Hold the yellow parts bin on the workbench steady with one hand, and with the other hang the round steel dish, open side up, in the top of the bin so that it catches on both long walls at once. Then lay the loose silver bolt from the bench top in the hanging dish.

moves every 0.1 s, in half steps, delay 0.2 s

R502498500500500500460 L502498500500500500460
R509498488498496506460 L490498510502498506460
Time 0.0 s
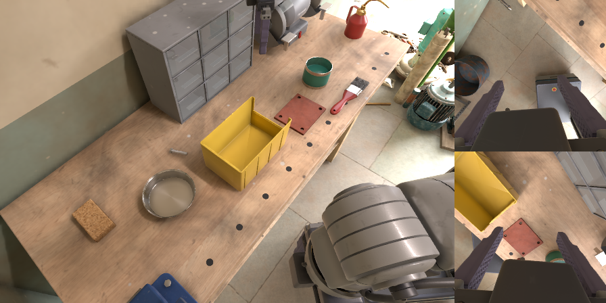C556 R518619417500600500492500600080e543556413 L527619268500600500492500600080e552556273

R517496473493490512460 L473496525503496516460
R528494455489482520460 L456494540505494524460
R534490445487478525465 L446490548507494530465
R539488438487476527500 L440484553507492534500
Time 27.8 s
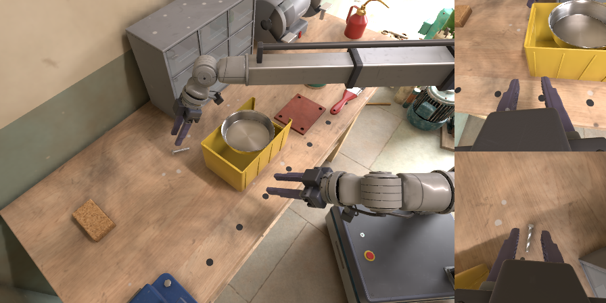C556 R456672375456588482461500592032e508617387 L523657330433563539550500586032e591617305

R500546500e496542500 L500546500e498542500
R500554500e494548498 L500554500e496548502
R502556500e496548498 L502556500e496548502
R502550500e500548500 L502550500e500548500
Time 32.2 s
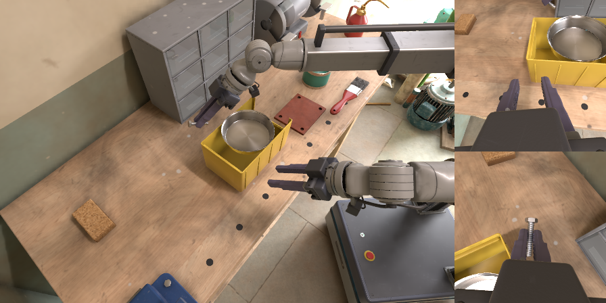C556 R477652374433571480471500596008e540607388 L523647330433563539550500586032e591607305

R582514494500510490500 L502498500
R574530497503508480500
R562534499505508476500
R552532498505508476500
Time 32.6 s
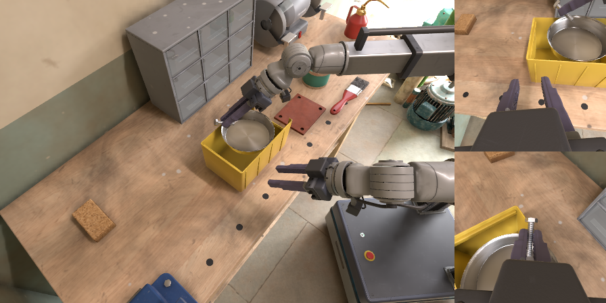C556 R495652373431571485479501598008e562607384 L524647330433563539550500586032e591607305

R542528498503508478500
R536524498503506480500
R530520499503504484500
R526516497503504486500
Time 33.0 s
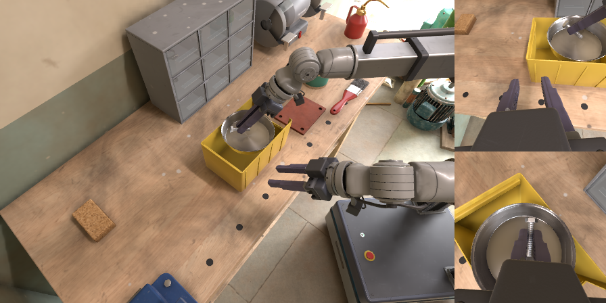C556 R505658373443581491485501599008e565607381 L524647330433563539550500586032e591607305

R522512499503504488500
R518510499502504490500
R512506499502502494500
hold
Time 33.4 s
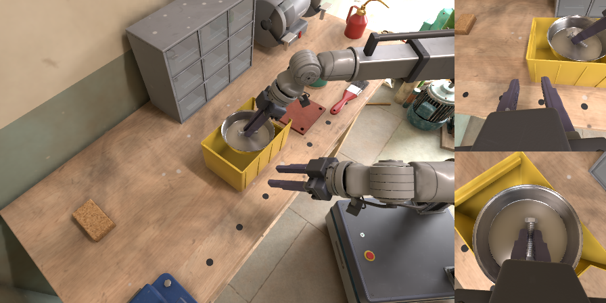C556 R509662373450587494488500599008e566607379 L524647330433563539550500586032e591607305

hold
hold
R500498500500500500522
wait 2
R502498500
hold
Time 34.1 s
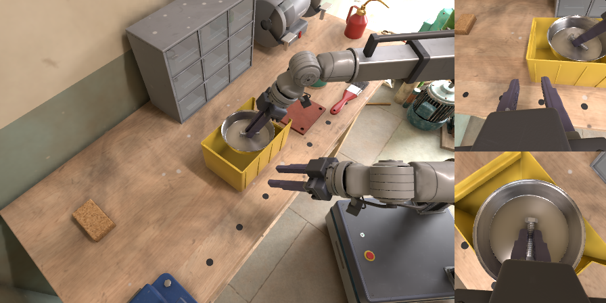C556 R510662372452588495489500599008e565607378 L523647330433563539550500586032e591607305

hold
hold
hold
hold
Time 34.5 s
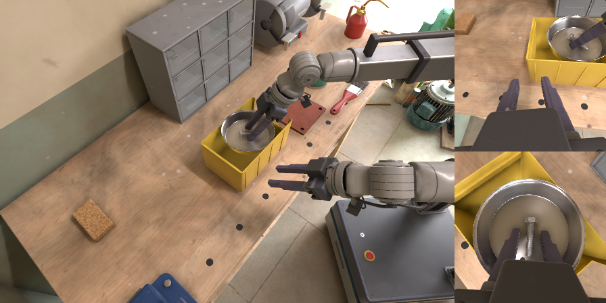C556 R510662372452588495489500599030e565607378 L524647330433563539550500586032e591607305

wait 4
R500498502
hold
hold
hold
R519486485498500510500
R535474473497500522500
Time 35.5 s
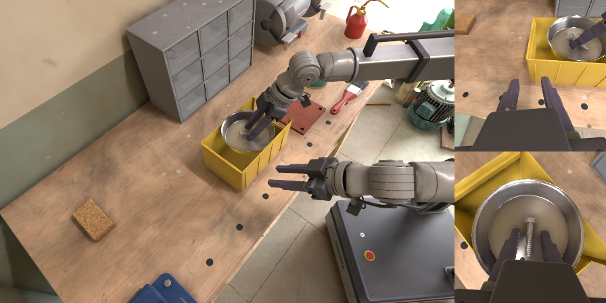C556 R510662373452588495489500599030e565607378 L524647330433563539550500586032e591607305

R543460470497500530500
R541452472495500534500
R552448464494500536500
R568448457497500534500
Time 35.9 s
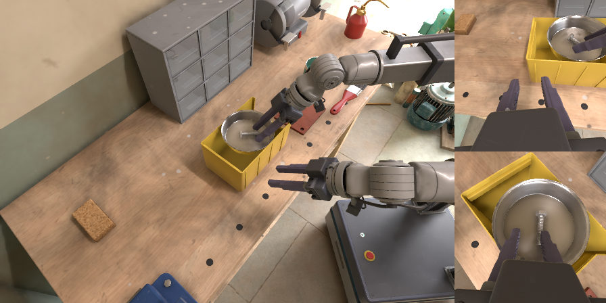C556 R517657368439579493489500599030e577607376 L524647329433563539550500586032e591607305

R578450449497500530500
R578456449497500526500
R568462455497500522500
R556468464499498518500
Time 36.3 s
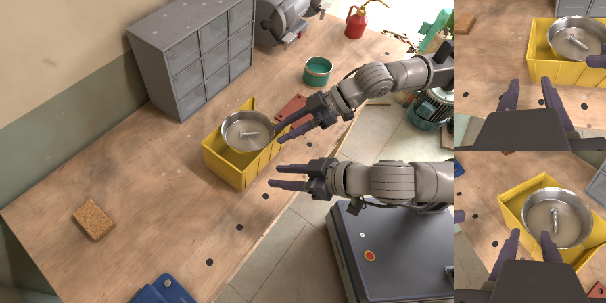C556 R530647359423564491489500599030e600607371 L524647329433563539550500586032e591607305

R533480479
R512492491
hold
hold
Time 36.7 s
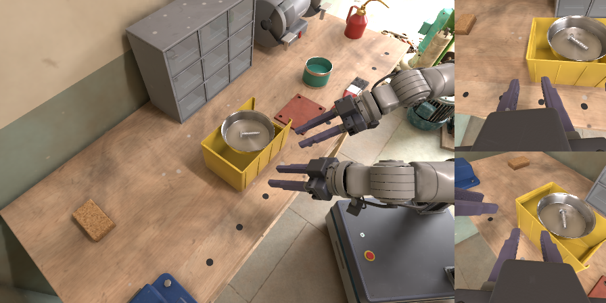C556 R540642353417556490488499599030e615607366 L524647329433563539550500586032e591607305

hold
hold
hold
hold
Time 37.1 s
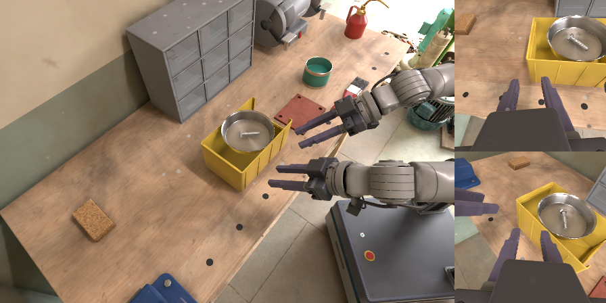C556 R540642353418556490488500599030e615607366 L524647330433563539550500586032e591607305

hold
hold
R502498500
hold
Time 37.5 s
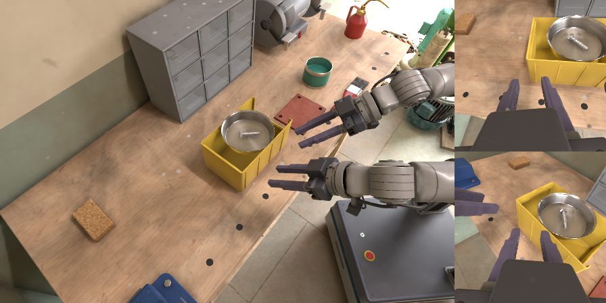C556 R540642353418556490488500599030e615607366 L524647329433563539550500586032e591607305

done
